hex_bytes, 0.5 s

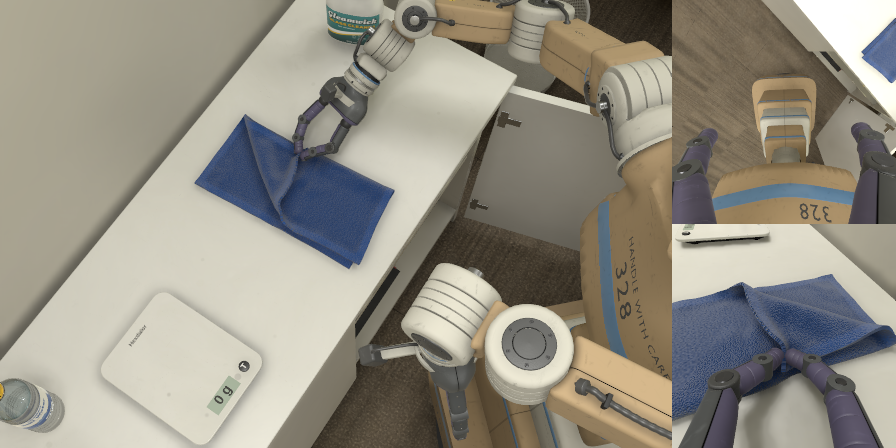R -92 1242 633, -63 56 -54, -64 1 77, 0, tips 0 -8 147, 0 8 148. L 96 885 176, 7 100 1, -20 0 98, 126, tips 0 75 146, 0 -74 147. Camera 1996, -3 93 37, 100 3 0

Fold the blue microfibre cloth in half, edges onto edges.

9608397BB800800800FFF800800800800800800800800800800800800000800800800800800800
